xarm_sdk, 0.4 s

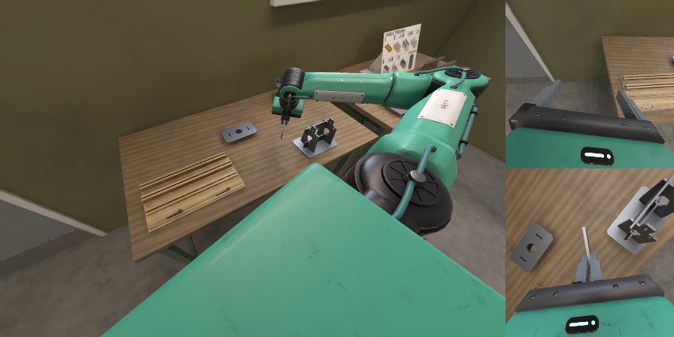R 468 -537 167, 22 -28 -94, -80 -59 -1, 4. L 555 355 299, 72 -28 -63, -40 -92 -5, 110. Base. Head -41 54. Camera 109 -49 632, 45 -38 -81, -65 -76 0
right.set_servo_cartesian([468.0, -536.9, 166.8, -179.1, -20.7, -53.8])
right.set_gripper_position(34)
left.set_servo_cartesian([555.5, 355.4, 299.1, -175.1, -50.7, -27.2])
left.set_gripper_position(850)
base.move(0.0, 0.0, 0.0)
head.move(-40.6, 53.7)

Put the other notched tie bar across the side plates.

right.set_servo_cartesian([410.9, -621.0, 184.1, -178.9, -20.5, -76.4])
right.set_gripper_position(3)
left.set_servo_cartesian([555.4, 355.3, 299.3, -175.1, -50.8, -27.2])
